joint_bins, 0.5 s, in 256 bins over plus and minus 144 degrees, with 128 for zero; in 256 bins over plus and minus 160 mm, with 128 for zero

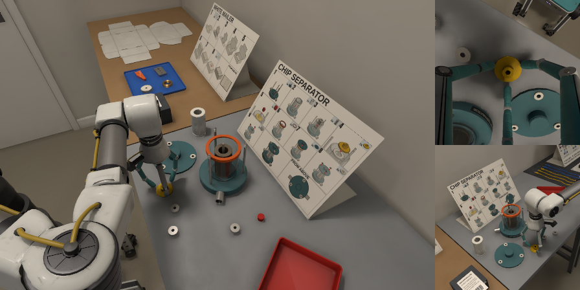R joints 83 49 -95 128 78 -85 -8, 462 -144 25, 0 0 -100, 4 100 0, 52, tips 0 -32 200, 29 17 200, -27 16 200. Torso joints 372. Base. Camera 421 -658 705, 28 64 -72, 91 -41 -1

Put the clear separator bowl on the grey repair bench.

137 128 135 128 141 121 128 165 128 106 128 145 137 129 109 139 128 129 128 128 128
